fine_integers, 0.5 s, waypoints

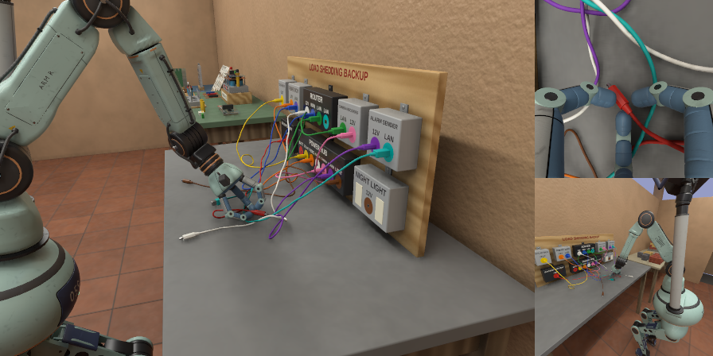R 477 44 10, 58 -34 -74, -64 38 -67, 20, tips 0 -18 132, 16 8 132, -16 9 133. Base. Camera 315 -786 424, 22 91 -35, 97 -25 -4
47681,4392,1049,-13025,22980,-8784,1965,0,-1772,13236,1567,844,13228,-1575,861,13271,0,0,0

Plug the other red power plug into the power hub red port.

47815,4337,751,-13011,22949,-8794,426,0,-1051,13242,784,458,13216,-735,406,13254,6,2,0
